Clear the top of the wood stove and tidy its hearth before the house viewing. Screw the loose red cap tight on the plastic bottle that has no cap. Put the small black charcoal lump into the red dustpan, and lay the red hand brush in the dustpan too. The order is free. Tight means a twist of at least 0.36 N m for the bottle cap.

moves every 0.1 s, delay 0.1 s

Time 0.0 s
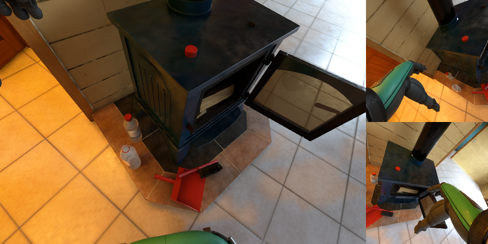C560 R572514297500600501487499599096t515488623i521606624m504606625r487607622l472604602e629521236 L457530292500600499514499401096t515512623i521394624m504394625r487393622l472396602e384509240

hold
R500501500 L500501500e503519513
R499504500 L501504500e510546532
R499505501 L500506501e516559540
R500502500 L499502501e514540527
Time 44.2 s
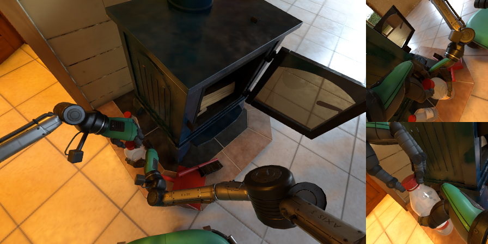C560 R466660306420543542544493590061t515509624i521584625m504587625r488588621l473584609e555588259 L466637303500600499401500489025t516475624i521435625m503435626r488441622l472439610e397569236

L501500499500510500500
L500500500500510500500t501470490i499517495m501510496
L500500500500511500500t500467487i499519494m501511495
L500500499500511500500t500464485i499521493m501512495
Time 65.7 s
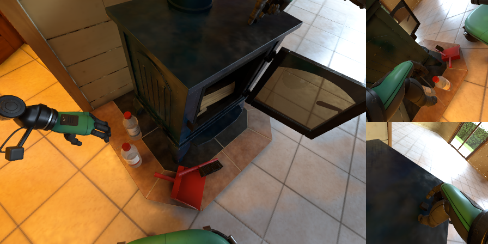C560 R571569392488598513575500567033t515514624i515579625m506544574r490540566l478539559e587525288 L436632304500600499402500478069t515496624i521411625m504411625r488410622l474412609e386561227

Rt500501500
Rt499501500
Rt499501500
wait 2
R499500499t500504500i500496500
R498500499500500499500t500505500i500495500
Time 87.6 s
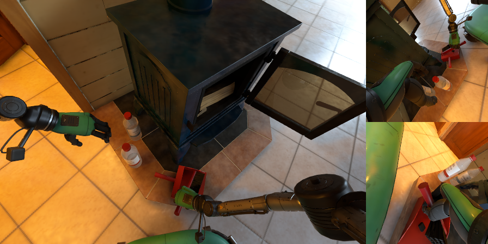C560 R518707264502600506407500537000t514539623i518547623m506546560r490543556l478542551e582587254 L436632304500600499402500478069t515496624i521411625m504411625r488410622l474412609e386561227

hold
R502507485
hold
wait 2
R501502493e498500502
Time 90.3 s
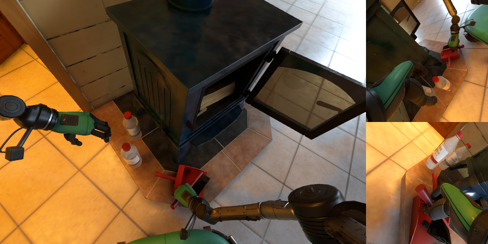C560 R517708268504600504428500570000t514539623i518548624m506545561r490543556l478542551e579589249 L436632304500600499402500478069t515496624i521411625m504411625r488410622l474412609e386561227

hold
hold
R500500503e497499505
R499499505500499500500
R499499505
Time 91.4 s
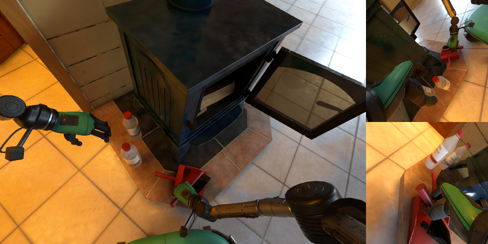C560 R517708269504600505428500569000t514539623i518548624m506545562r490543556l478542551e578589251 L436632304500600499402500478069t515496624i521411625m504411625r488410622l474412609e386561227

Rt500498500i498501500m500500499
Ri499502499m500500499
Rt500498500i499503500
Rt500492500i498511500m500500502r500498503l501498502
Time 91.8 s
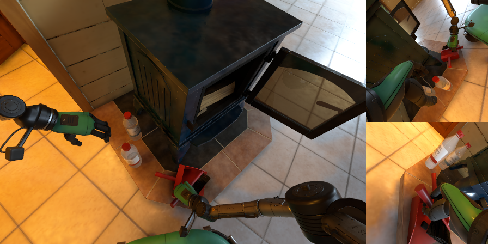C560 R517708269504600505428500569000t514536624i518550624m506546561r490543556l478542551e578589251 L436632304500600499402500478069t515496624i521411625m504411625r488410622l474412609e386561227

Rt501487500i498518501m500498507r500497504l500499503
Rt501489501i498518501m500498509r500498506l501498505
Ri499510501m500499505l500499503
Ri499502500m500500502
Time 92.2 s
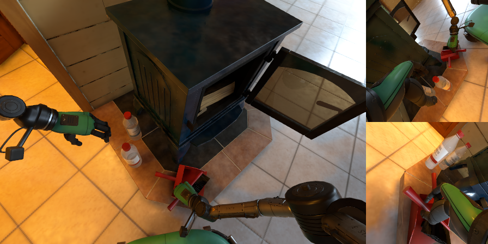C560 R517708269504600505428500569015t515525624i516567625m506544567r490540560l478541554e578589251 L436632304500600499402500478069t515496624i521411625m504411625r488410622l474412609e386561227

Rt500501500m500500502r500500502l500500502
Ri500499500r500500502
Rt500501500m500500502r500500502
Rm500500502r500500502l500500502
Rm500500502r500500502
Rm500500502
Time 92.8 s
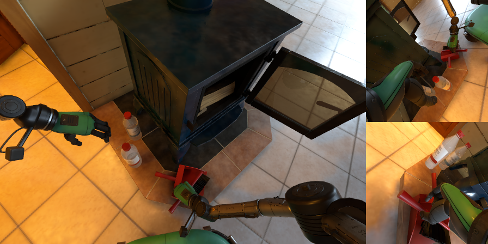C560 R517708269504600505428500569017t515524625i515570625m507543572r490540565l478540559e578589251 L436632304500600499402500478069t515496624i521411625m504411625r488410622l474412609e386561227

R500494500m500500502l501500501
R500485500l501499501
R501472501
R503460502500499500500
R507452505e532473518
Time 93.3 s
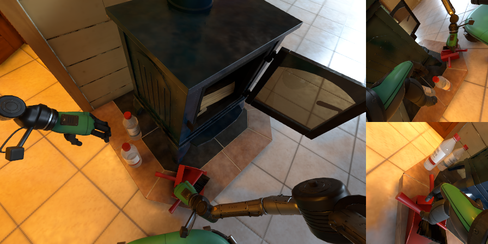C560 R517703269504600505428500569017t515524625i515569625m507543574r490540566l479539560e582586253 L436632304500600499402500478069t515496624i521411625m504411625r488410622l474412609e386561227

R511447508e534468518
R513448509e533467514
R514452509e530468509
R512458508e525471506
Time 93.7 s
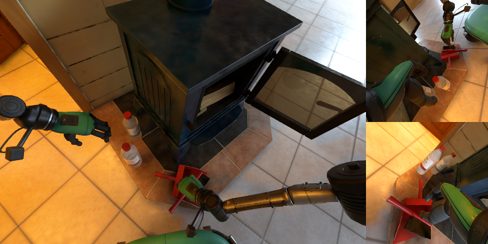C560 R520682272504600505428500569017t515524625i515569625m507543574r490540566l479539560e596574259 L436632304500600499402500478069t515496624i521411625m504411625r488410622l474412609e386561227

R511464507e521475503
R508471506e516480502
R507478505
R504485503
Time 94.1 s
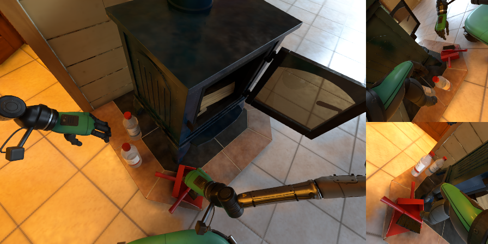C560 R525667275504600505428500569017t515524625i515569625m507543574r490540566l479539560e605564260 L436632304500600499402500478069t515496624i521411625m504411625r488410622l474412609e386561227

R502493501
hold
hold
hold
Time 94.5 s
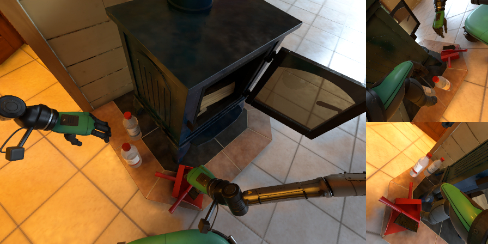C560 R526663276504600505428500569017t515524625i515569625m507543574r490540566l479539560e607561260 L436632304500600499402500478069t515496624i521411625m504411625r488410622l474412609e386561227

hold
hold
hold
hold
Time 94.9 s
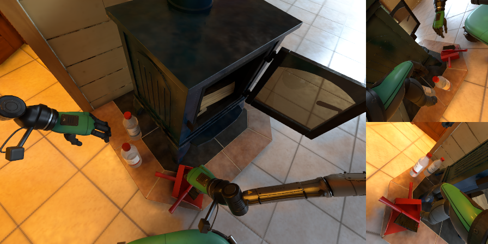C560 R526663276504600504428500569017t515524625i515569625m507543574r490540566l479539560e607561260 L436632304500600499402500478069t515496624i521411625m504411625r488410622l474412609e386561227

hold
hold
hold
hold
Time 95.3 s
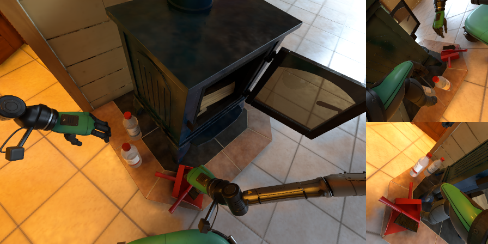C560 R526663276504600504428500569017t515524625i515569625m507543574r490540566l479539560e607561260 L436632304500600499402500478069t515496624i521411625m504411625r488410622l474412609e386561227

done
